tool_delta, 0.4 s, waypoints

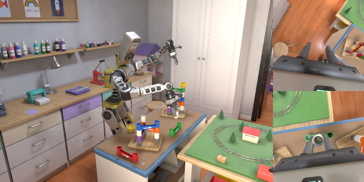R 267 623 1366, 29 94 -19, -54 -1 -84, 31. L 392 398 2092, 38 93 -1, -23 9 -97, 50. Base. Camera 780, -1 31 95, 100 2 0

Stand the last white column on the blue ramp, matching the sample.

R480633423493504520490 L500500500 B500500500
